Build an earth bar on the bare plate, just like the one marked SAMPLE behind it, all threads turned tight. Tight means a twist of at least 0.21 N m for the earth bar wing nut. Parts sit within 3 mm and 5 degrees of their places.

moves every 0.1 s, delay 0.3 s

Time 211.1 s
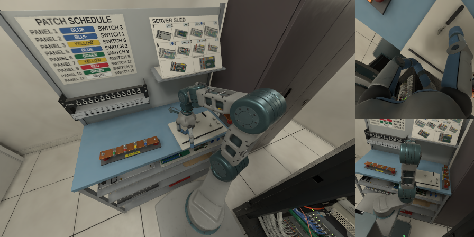C545 R506640362500600500598500522000t500494657i605500652m500510658r395500652e547551311

R437503496500510501500
R457507497
R478507499500501501500
R492504500
hold
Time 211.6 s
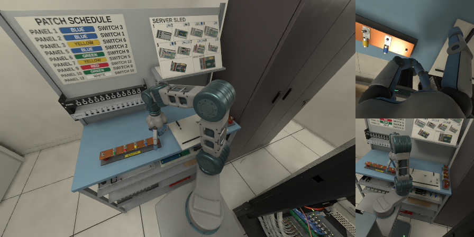C545 R472641360501600500600499493000t500494657i605500652m500510658r396500653e528553320

hold
hold
hold
R500500500
hold
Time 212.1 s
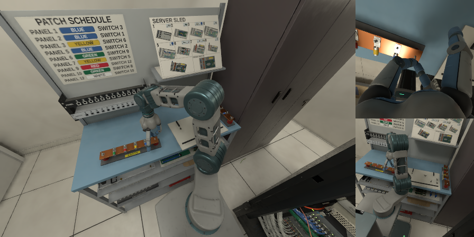C545 R466643360500600500600500492000t500494657i605500652m500510658r396500653e522553322

hold
R500507500e501503503
R501514500
R501514500
R500509500
R500506499
R501504500
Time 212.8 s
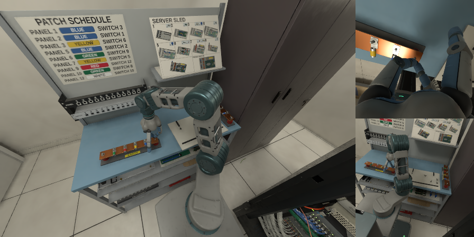C545 R466646360500600500600500492000t500494657i605500652m500510658r396500653e522554323

R500503500
R500502500
R500501500
hold
hold
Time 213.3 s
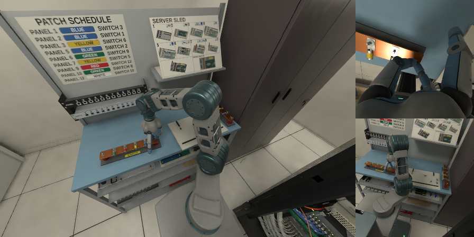C545 R466649360500600500600500492000t500494657i605500652m500510658r396500653e521555324

Rt500504498i502500499m500492496r498500499
Rt500498499i509500494m500498497r491500494
Rt500492500i516500489m500504499r486500490
Rt500490500i516500488m500507499r486500490
Rt500492501i512500490m500508501r487500490
Rm500505501
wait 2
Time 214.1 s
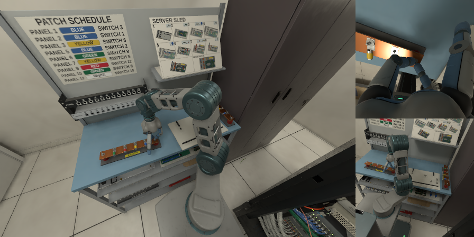C545 R466649360500600500600500492005t500487657i618500644m500512657r384500645e521555324

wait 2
R500498500
R500494500
R500489500
R500484500
R500485500
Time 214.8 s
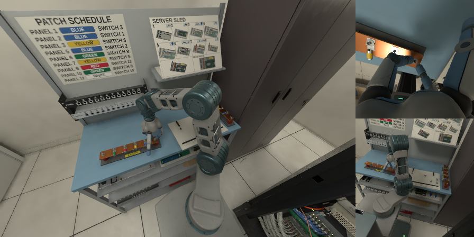C545 R466649360500600500600500492014t500484658i624500638m500517658r376500639e521555324

R500492500
hold
hold
Rt500499500
Rt500489504i496500504m500511504r504500503
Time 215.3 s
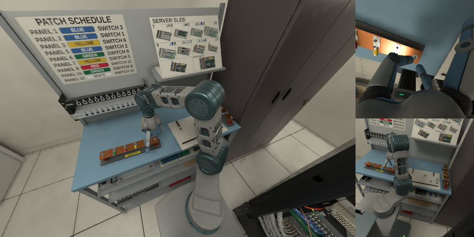C545 R466643360500600500600500492014t500484658i624500638m500517658r376500639e523554323

Rt500464508i487500511m500536508r513500510
Rt500446505i476500516m500561504r523500516
Rt500437497i474500516m500565497r526500516
Rt500455493i480500511m500548492
Rt500475493
Rm500511496
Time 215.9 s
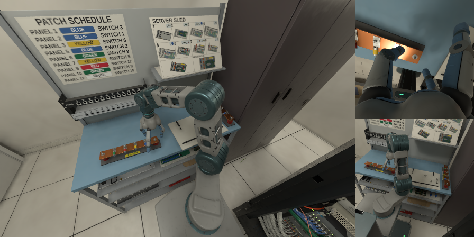C545 R466643360500600500600500492116t500432664i605500652m500567665r395500652e523554323

hold
R500499500t500505499i493500500m500495499r507500500
R501495500t500512500i487500500m500488500r513500500
R503491502500499500500t500512500
R512493509500495500500t500512500i489500500m500489500r511500500
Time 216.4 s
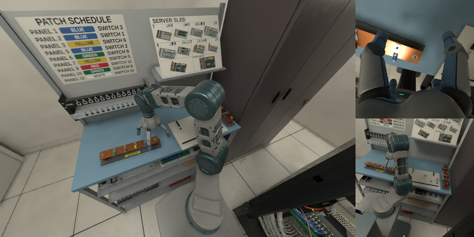C545 R466643360500600500600500492160t500408658i593500658m500592658r407500658e523554323

R523497517500489500500t500511500i489500500m500489500r511500500
R531500523500479500500t500511500i489500500m500489500r511500500
R534500525500471500500t500511500i489500500m500489500r511500500
R535500526500464500500t500511500i489500500m500489500r511500500
R535500526500460500500t500511500i489500500m500489500r511500500
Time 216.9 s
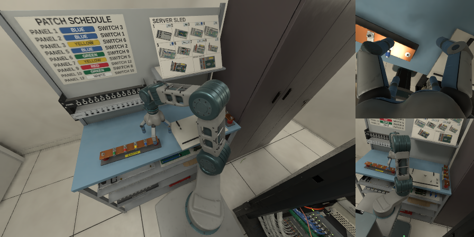C545 R473640365500600500600500504131t500426658i577500658m500576658r423500658e526553322

R535500526500458500500t500511500i489500500m500489500r511500500
R535500525501458500500t500512500i489500500m500489500r511500500
R536500525501461500500t500512500i489500500m500489500r511500500
R535500525500466500500t500512500i488500500m500488500r511500500
R531503523500475499500t500512500i488500500m500488500r512500500
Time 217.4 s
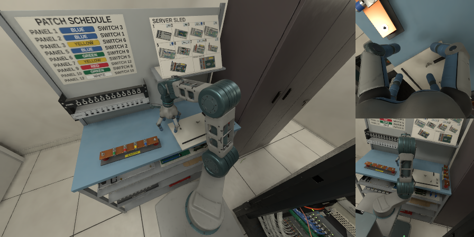C545 R491640379500600499574501568099t500443658i561500658m500560658r439500658e534554325

R525507520500484499500t500513500i488500500m500488500r512500500
R515510511501492500500t500513500i487500500m500487500r513500500
R506511504t500513499i487500499m500487499r513500499
R500507500t500513499i487500499m500487499r513500499
Rt500508500i487500500m500487500r513500500
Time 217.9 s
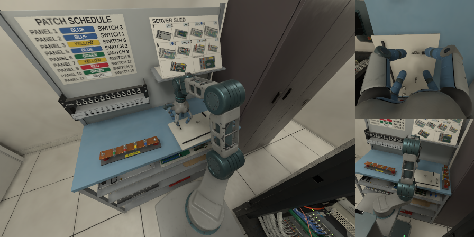C545 R508642390500600500534500594063t500462658i544500658m500544658r455500658e539556329

Ri488500500m500488500r512500500
Ri499500500m500499500r502500500
Rt500508497i491500496m500491496r509500496
Rt500503500i496500500m500497500r504500500
Rt500505498i490500497m500490497r510500497
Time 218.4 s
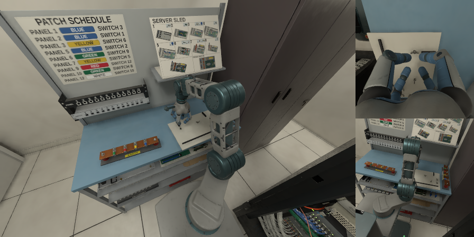C545 R508645391500600500534500594031t500475658i526500658m500526658r473500658e540556330

Rt500508496i484500493m500484493r516500493
Rt500498501i501500501m500501501r500500501
Rt500501500i499500500m500499500r501500500
Rt500494503i509500505m500509505r491500505
Rr495500503
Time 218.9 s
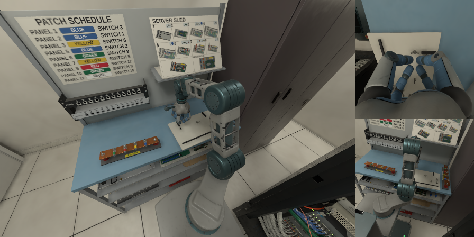C545 R508645391500600500534500594011t500484654i514500653m500514653r486500653e540556330

hold
Ri502500501r498500501
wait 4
R500514500500499500500e500505505
R499527500500498500500e498508510
R499531500
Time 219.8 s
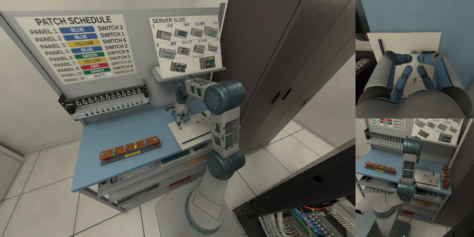C545 R508645391500600500534500594024t500479657i522500657m500522658r478500658e540556330

R500527500
R500522499500500500500
R500517500
R500512500
R500508500
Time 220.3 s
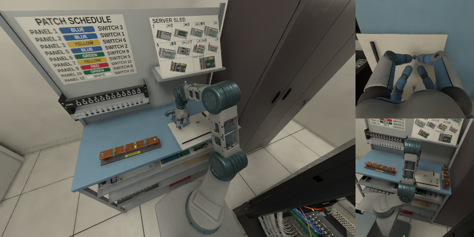C545 R508656391500600500532500595024t500479657i522500657m500522658r478500658e539559334

R500505500
R500503500
hold
hold
hold
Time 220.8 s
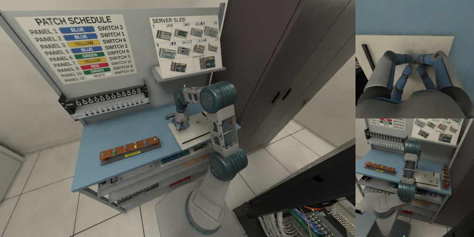C545 R508663391500600500532500595024t500479657i522500657m500522658r478500658e537561336

Rt500504500i495500500m500495500r505500500
hold
Rt500504500i495500500m500495500r505500500
Rt500504500i495500500m500495500r506500500
Rt500504500i495500500m500495500r505500500
Rt500504500i495500500m500495500r506500500
Rt500505500i495500500m500494500r506500500
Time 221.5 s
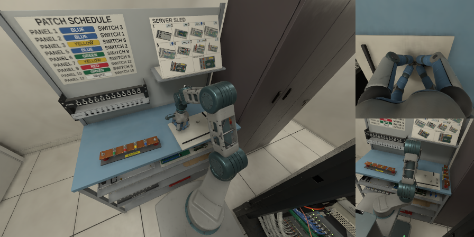C545 R508663391500600500532500595016t500483657i517500657m500517658r483500658e537561336

Rt500501499i497500498m500497498r503500498
R500501500t500503498i494500496m500494496r506500496
hold
hold
hold
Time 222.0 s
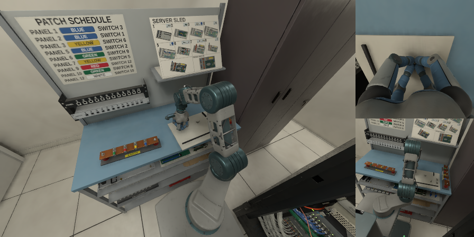C545 R508663391500600500532500595009t500486658i514500658m500514658r486500659e537561336

R500497500i495500498m500495498
R500494500
R500489500
R500485500500497500500
R500480500500480500500
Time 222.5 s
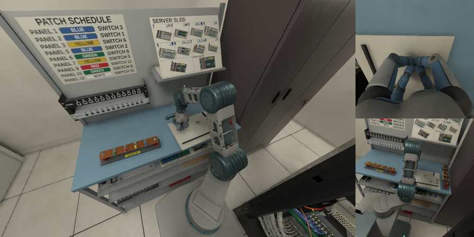C545 R508663391500600500532500595008t500486657i514500657m500513657r487500657e537561336

R499476500500461500500
R495473497500450500500
R491473493500447500500
R486476489500446500500
R482480486500445499500
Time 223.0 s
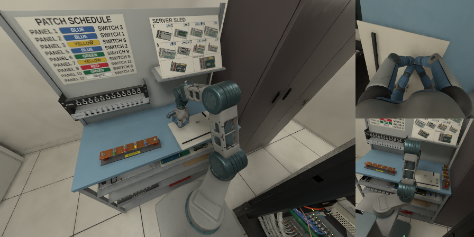C545 R508654391500600500504500600008t500486657i514500657m500513657r487500657e539558333

R478486484500444499500
R476490482499443500500
R476494482499442500500
R475497482500442500500e494502496
R474499481500442500500e494503496
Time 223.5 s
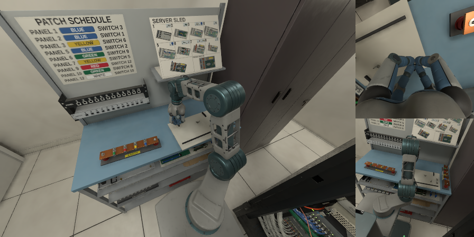C545 R500642385500600501418500557008t500486657i514500657m500513657r487500657e539556327

R475499481500443500500
R475500481500443500500
R475501481500443500500
R476500481500443500500
R476500481500444500500
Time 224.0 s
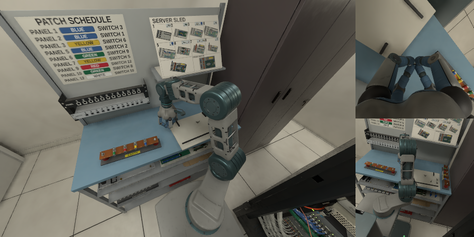C545 R486640375500600500410500456008t500486657i514500657m500513657r487500657e535556325

R475500481500446500500
R477500483500447500500
R480499485500448501500
R485500488500453501500
R492503494500471500500
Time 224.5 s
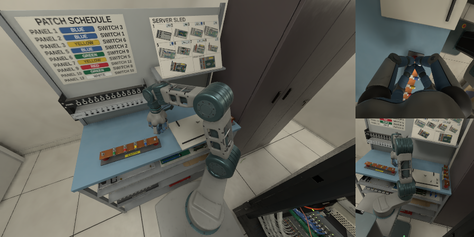C545 R472640364500600500502500400008t500486657i514500657m500513657r487500657e528556323

R497505498500489500500
hold
R500501500
hold
hold
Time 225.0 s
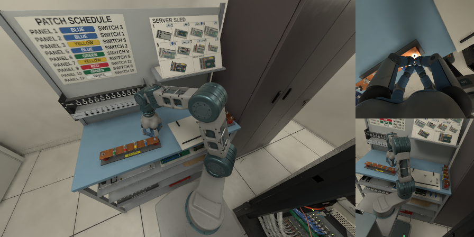C545 R467641359500600500555500416008t500486657i514500657m500513657r487500657e526556323

hold
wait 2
R501509500500491500500
R501517499500483500500
R500516499500487500500
R500509500
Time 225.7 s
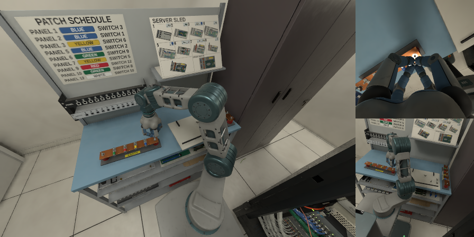C545 R467642360500600500556500417008t500486657i514500657m500513657r487500657e526556323

R501505500
R501504500
R500503500
R500503500
hold
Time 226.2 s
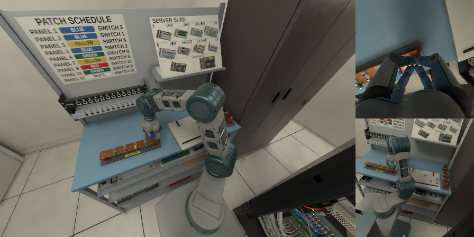C545 R467648359500600500567500426008t500486657i514500657m500513657r487500657e524557324

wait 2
Rt500502499i495500498m501496498r504500498
Rt500501499i498500499m500498499r502500499
Rt500499500i501500500m500501500r499500500
Rt500497500i503500500m500503500r497500500
Rt500495500i505500500m500505500r495500500
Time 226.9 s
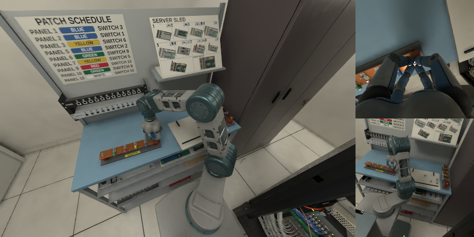C545 R467649359500600500567500426008t500486657i514500657m500513657r487500657e524557324

hold
Rt500498500m500504500r496500500
Rm500502500
hold
R500498501t500499501
